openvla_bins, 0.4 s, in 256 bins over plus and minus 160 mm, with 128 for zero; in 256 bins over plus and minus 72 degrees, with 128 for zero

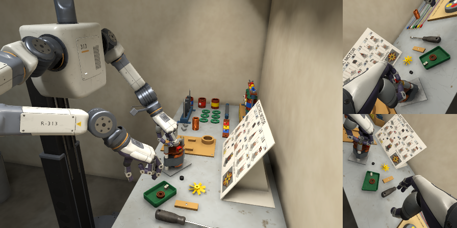R -88 187 710, -2 93 37, 96 -9 26, 54, tips 15 12 124, 24 82 126, 6 81 126, -10 40 66, -21 39 59. L -19 131 994, 5 90 44, -80 -23 56, 4, tips 18 -33 106, 18 -61 108, 6 -44 74, -10 -41 65, -21 -39 59. Base. Camera 644, -1 -92 -39

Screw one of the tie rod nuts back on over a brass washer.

128 128 128 128 128 128 144 128 128 128 128 128 128 128 128 128 128 128 128 128 128 128 127 127 129 127 88 111 4 128 131 128 129 129 128 128 128 128 128 128 128 128 128 128 128 128 128
